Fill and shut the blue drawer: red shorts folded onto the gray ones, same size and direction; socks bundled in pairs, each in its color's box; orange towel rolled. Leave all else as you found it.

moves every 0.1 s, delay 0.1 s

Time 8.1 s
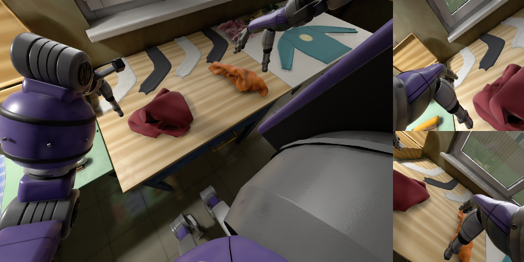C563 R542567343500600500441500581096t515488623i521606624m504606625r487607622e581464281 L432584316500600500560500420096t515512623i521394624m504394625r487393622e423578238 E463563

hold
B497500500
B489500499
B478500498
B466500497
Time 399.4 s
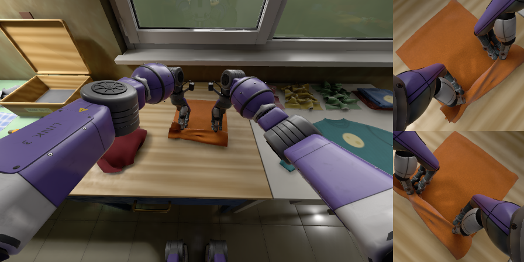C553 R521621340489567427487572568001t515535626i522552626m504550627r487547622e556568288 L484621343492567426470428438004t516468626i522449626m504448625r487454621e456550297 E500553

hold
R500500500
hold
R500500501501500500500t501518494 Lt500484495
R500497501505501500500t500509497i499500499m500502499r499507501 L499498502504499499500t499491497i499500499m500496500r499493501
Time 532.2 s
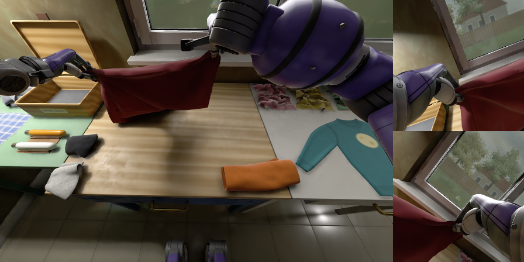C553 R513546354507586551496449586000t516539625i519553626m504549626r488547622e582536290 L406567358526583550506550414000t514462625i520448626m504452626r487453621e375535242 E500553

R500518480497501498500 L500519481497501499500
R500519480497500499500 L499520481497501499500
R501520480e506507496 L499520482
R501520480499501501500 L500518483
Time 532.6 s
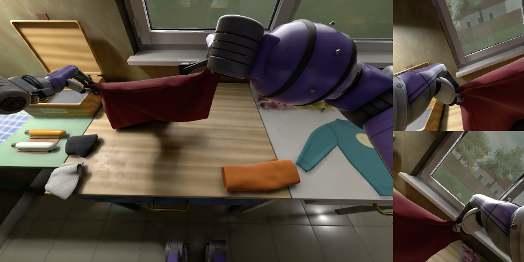C553 R513554345509587548496452588000t516539625i519553626m504549626r488547622e583540289 L406576350528585546506546411000t514462625i520448626m504452626r487453621e373534236 E500553

R502520481 L501519483501501501500
R502522481500501501500 L501519483501501502500
R501522481501501502500 L501518483500501502500
R501524480501501502500 L500518483501501502500
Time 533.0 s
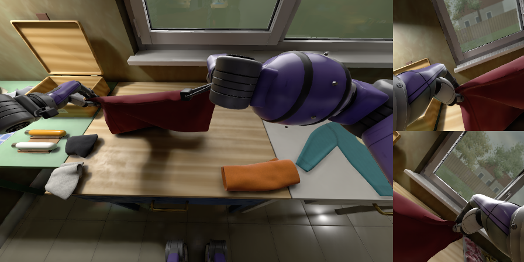C553 R513563337508587548497452588000t516539625i519553626m504549626r488547622e585545287 L406584343527585546504547412000t514462625i520448626m504452626r487453621e373533231 E500553

R502524480500501502500e503514494 L500518484
R502525481500501502500e503514494 L500518484501501502500
R502525482501501502500e502516493 L500516485
R502526481501501501500e501517493 L500517485500501502500
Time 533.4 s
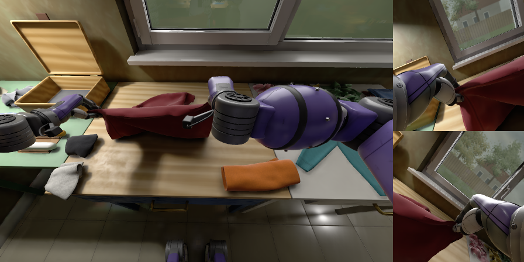C553 R514574328506587549500451587000t516539625i519553626m504549626r488547622e586552284 L406591336525585547502548412000t514462625i520448626m504452626r487453621e372532228 E500553

R502526482500501501500e501516492 L500516486501501502500
R502526482500501502500e501517491 L501515487
R502522485e501514492 L501512490501501501500
R501515490501501501500e501510494 L500509492
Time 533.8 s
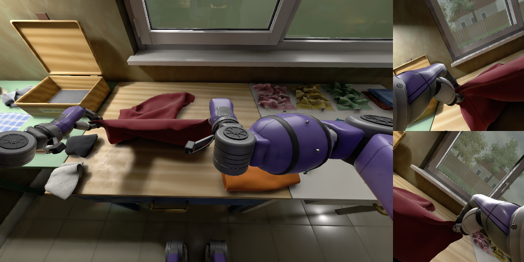C553 R514585320504587549503450587000t516539625i519553626m504549626r488547622e587559281 L406598329523585548500549413000t514462625i520448626m504452626r487453621e372532226 E500553

R501508495e500505497 L499504496
hold
R500500500
hold
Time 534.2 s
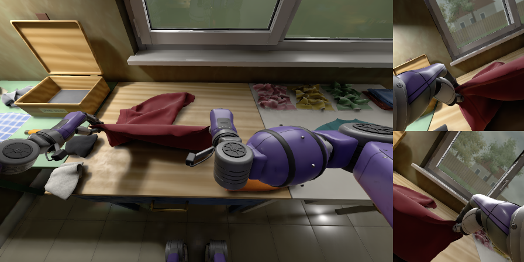C553 R515590317504586550504450586000t516539625i519553626m504549626r488547622e587562279 L406601327523585548499549413000t514462625i520448626m504452626r487453621e372532225 E500553

hold
hold
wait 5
R501505493 L501503493500500501500
R501510486500500501500 L501505485
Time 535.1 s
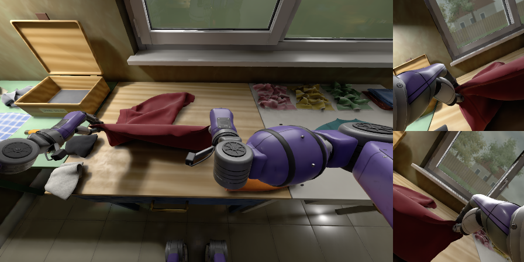C553 R515589317504586550504450586000t516539625i519553626m504549626r488547622e587562279 L406601327523585548499550413000t514462625i520448626m504452626r487453621e372532225 E500553

R501514479501499502500 L501507478500500502500
R502518475502499502500 L501510473500499502500
R502519473501500502500e501515489 L501511471500499502500
R502519473501500502500e501519485 L501511472500500502500e500495488
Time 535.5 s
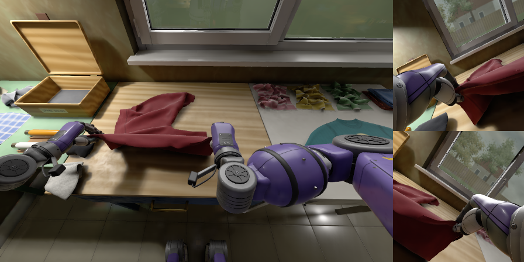C553 R515596308501586552505448586000t516539625i519553626m504549626r488547622e588568275 L407605317520585548498550413000t514462625i520448626m504452626r487453621e372529222 E500553

R501519474501500502500e503525477 L500511473500500502500
R502520473502500502500e504529469 L501511472501500502500
R502519473503500502500e505529465 L501512471501500502500
R501520473504500501500e504527463 L500512472501500501500
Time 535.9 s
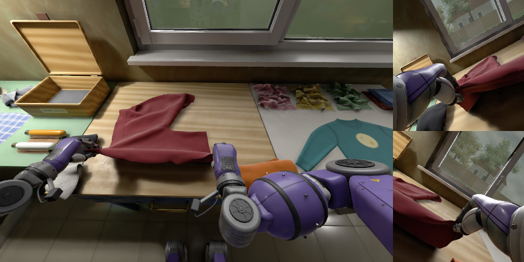C553 R516605296498584554506446584000t516539625i519553626m504549626r488547622e589578266 L407609305517585549497550414000t515462625i520448626m504452626r487453621e372527217 E500553

R499520473506499501500e503524461 L499511472501499501500
R499519474506499502500e504520461 L499511472502499502500
R500515478505500502500e503515466 L499509477
R500510485e502509474 L499507484
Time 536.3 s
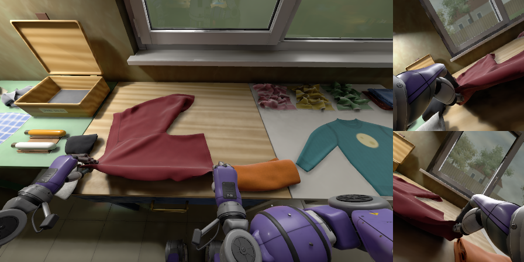C553 R515612285496580560507440580000t516539625i519553626m504549626r488547622e590588249 L406614293514584552497553415000t515462625i520448626m504452626r487453621e372525216 E500553

R500506492501500500500e501504485 L499504492500500500500
R500502498501500500500
hold
L500500500
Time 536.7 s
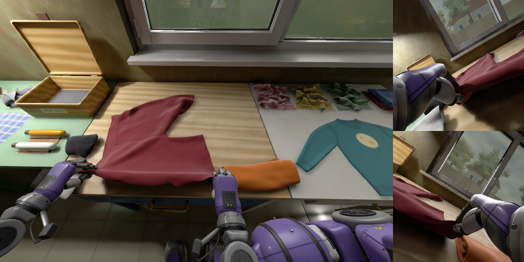C553 R515615282496578562507438578000t516539625i519553626m504549626r488547622e591591242 L406616290514584552497553415000t515462625i520448626m504452626r487453621e372526216 E500553

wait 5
R499507501e500503494 L500506501500500501500
R497514503e499505488 L499512502
R497516503500500501500 L499514502
R497516503 L500514502
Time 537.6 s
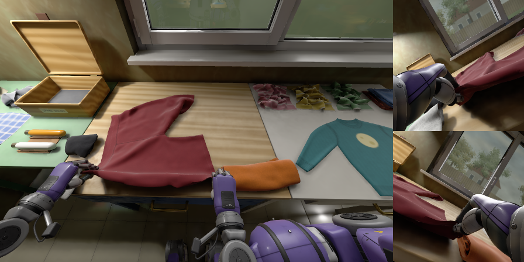C553 R514618283496578562507438578000t516539625i519553626m504549626r488547622e590592240 L406618290513584552496553415000t515462625i520448626m504452626r487453621e372528217 E500553

R497515503 L500514503
R497515502 L499513503500500501500
R498510501 L500508501
hold
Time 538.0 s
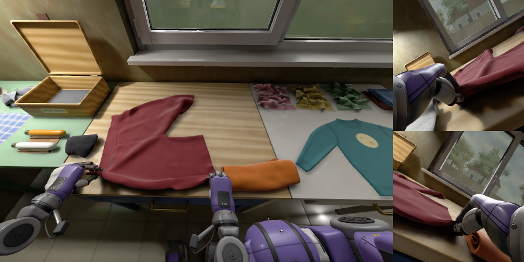C553 R513624284495578562508438578000t516539625i519553626m504549626r488547622e589593238 L406624291513584552496553415000t515462625i520448626m504452626r487453621e372533221 E500553

R500500500 L500500500
hold
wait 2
R500500500t502523491m501493496 L500499499t503478492i500514495r500499501
R500499499499500500500t501512495i502495498m500502498r499508501 L500498498499500500500t502489495i501504498m500498498r500492502
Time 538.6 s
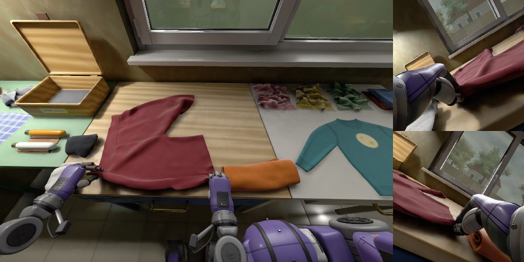C553 R513625284495578562508438578000t516539625i519553626m504549626r488547622e588594238 L406625291513584552496553415000t514462625i520448626m504452626r487453621e372533222 E500553

R500498498t500493499i503511501m500515500r499519501 L500498498498500500500t501506499i501488501m500486500r499480502
R500498498499500500500t499480499i502520499m500526501r500525500 L500497498498500500500t500517500i500477501m500477501r500476500
R500498498t499477500i500520499m500520500 L500497498t500520500i499478498m500481500r501485499
R500498498t499486500i500512499 L500498498499500500500t500513500i500487498m500487499r501492498
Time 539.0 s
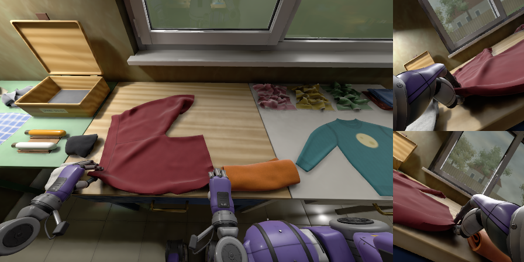C553 R513624283495579561508439579016t516533624i521563626m504564627r487565623e589594238 L406624290513586550496551414015t515468624i521438627m504438626r486434623e372531220 E500553

R500498499499499500500t500496500r500503499 L500499499499500500500m500495499r500496499
hold
hold
Lt500499500
